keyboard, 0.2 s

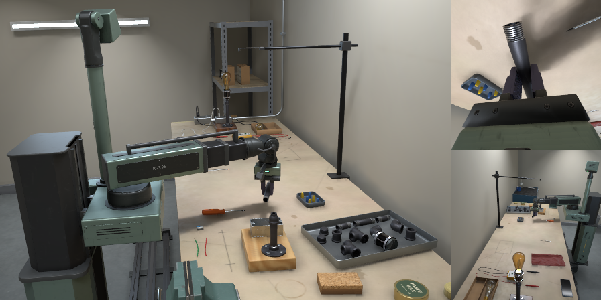R 141 623 1473, 0 100 1, -98 -1 19, 20. Base. Camera 705, -1 30 96, 100 3 0

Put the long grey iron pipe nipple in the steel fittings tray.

> d40 s27 q1 x20
